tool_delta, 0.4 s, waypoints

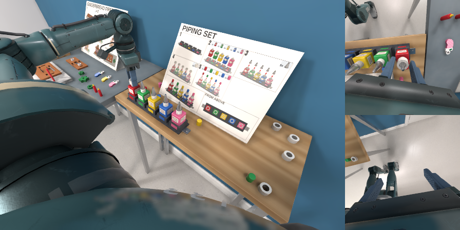R 415 191 -106, 0 100 0, 75 0 -67, 110. L -164 339 529, 0 100 0, -50 0 87, 39. Base. Camera 433, 0 72 70, 100 0 0

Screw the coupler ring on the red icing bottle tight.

R500500500 L500500500500500511486 B500500500
